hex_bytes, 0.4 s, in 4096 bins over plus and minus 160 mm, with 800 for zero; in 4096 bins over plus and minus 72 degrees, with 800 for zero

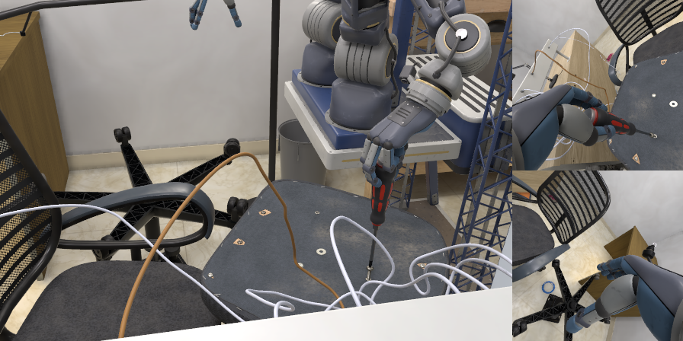R -89 337 1221, 0 100 0, -98 0 -18, 81, tips 13 -10 103, 18 89 104, 3 90 105, -11 90 102. L 193 417 688, -3 100 -3, 86 4 51, 21, tips 12 -20 104, 19 -53 105, 4 -55 105, -8 -36 47. Camera 1289, 0 51 86, 100 -1 0

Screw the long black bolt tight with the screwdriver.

8098008008008007FF0008008008008008008008008008008008008008148147FF81283DD94EB2800800800800800800800800800800800800
